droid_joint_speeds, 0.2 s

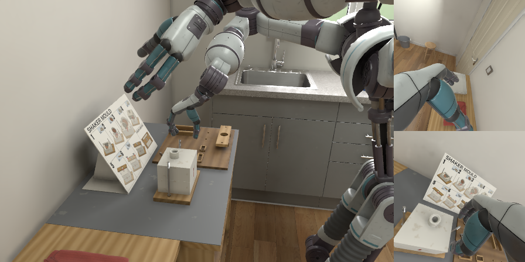R joints 113 33 -117 117 -129 77 -75, 638 -62 208, -4 -5 -100, 98 -21 -3, 70, tips 21 14 153, 30 105 154, 6 104 154. L joints 14 119 13 124 -106 80 -12, 600 499 606, 78 -5 -63, 18 -94 30, 119, tips 21 14 152, 30 -130 154, 6 -130 154. Torso joints 539. Base. Camera 345 1180 787, 18 -90 -41, -98 -20 1

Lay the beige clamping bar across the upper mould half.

[0.03, 0.56, -0.25, 0.33, -0.33, -0.28, -0.18, 0.34, 0.000, -0.007, 0.000, 0.000, 0.000, 0.000, 0.000, 0.005, 0.000, 0.00, -0.02, -0.02, 0.00, -0.01, 0.00, -0.01, 0.00, 0.000, 0.000, 0.000, 0.000, 0.000, 0.000, 0.000, 0.000, 0.000, 0.005, 0.000, 0.000, 0.00]
